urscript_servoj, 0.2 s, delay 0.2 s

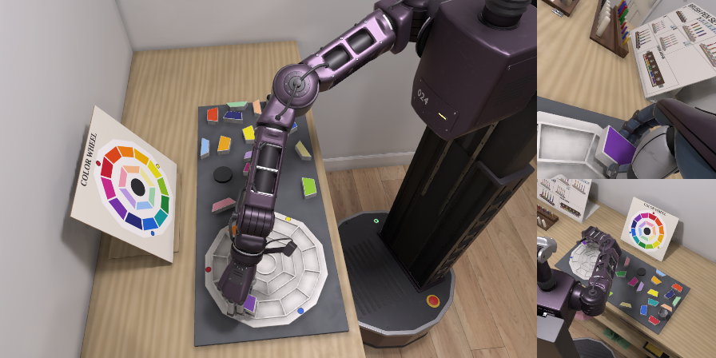R joints 80 -2 -119 51 83 -26 25, 598 113 55, 0 0 -100, 76 65 0, 27, tips 12 20 104, 20 59 105, 6 59 105, -9 35 47, -18 35 43. Torso joints 734. Base. Camera 661 407 893, -23 -54 -81, -91 41 -2
servoj([1.3876, -0.0326, -2.0802, 0.8889, 1.4570, -0.4493, 0.4397])
rq_move(170)
set_thumb([0.012, 0.020, 0.104])
set_index([0.020, 0.059, 0.105])
set_middle([0.006, 0.059, 0.105])
set_ring([-0.009, 0.035, 0.047])
set_little([-0.018, 0.035, 0.043])
set_torso([0.734])
set_base([0.000, 0.000, 0.0000])

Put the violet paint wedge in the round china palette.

servoj([1.3821, -0.0333, -2.0845, 0.8852, 1.4460, -0.4451, 0.4550])
rq_move(216)
set_thumb([0.013, 0.033, 0.101])
set_index([0.019, 0.052, 0.104])
set_middle([0.005, 0.053, 0.103])
set_base([0.000, 0.000, 0.0002])
